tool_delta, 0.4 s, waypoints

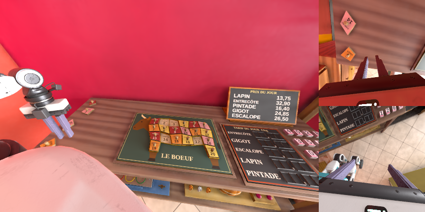R 465 200 -96, 0 100 0, 81 0 -59, 128. L -422 400 302, 4 99 -12, 98 -1 21, 28. Base. Head 36 38. Camera 469, 0 62 79, 100 0 0

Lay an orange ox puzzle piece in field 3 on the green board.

R500500500 L513393519501493499500 B500500500 E499500
